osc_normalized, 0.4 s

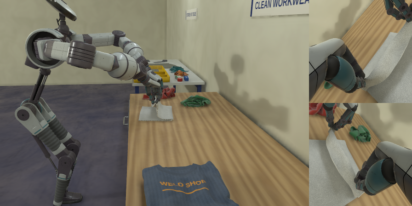R 702 -179 928, 10 2 -100, 80 59 9, 0, tips 19 47 153, 30 56 152, 6 63 154. L 735 47 922, 10 -2 -99, -84 54 -9, 0, tips 19 -44 154, 25 -64 155, 5 -63 153. Base. Camera 587 -1849 1417, 7 96 -29, 100 -7 0

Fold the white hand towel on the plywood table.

[-0.143, 0.016, -0.188, 0.009, 0.046, -0.015, 1.00, 0.000, 0.000, 0.000, 0.000, 0.000, 0.000, 0.000, 0.000, 0.000, -0.133, 0.015, -0.169, 0.010, 0.043, 0.004, 1.00, 0.000, 0.000, 0.000, 0.000, 0.000, 0.000, 0.000, 0.000, 0.000, 0.000, 0.000, 0.000]
